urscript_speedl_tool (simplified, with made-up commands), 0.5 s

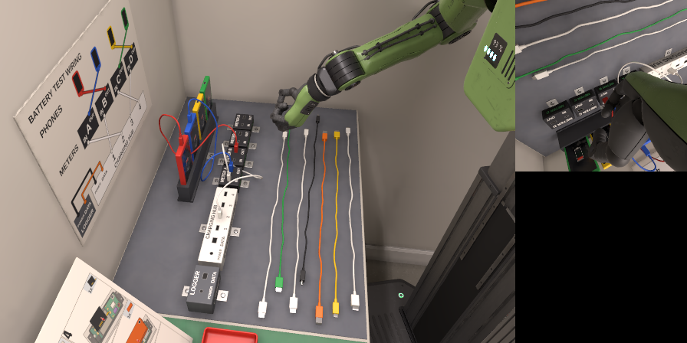R 44 676 865, -69 34 64, -21 76 -62, 10, tips 17 29 106, 18 65 108, 7 44 74, -10 40 66. Base. Camera 824, 0 73 69, 100 0 0

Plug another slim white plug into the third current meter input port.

speedl(in_tool([0.072, -0.025, -0.061, 0.03, 0.33, -0.81]), a=5)
rq_move(228)
set_thumb([0.000, 0.000, 0.000])
set_index([0.000, 0.000, 0.000])
set_middle([0.000, 0.000, 0.000])
set_ring([0.000, 0.000, 0.000])
set_base([0.000, 0.000, 0.000])
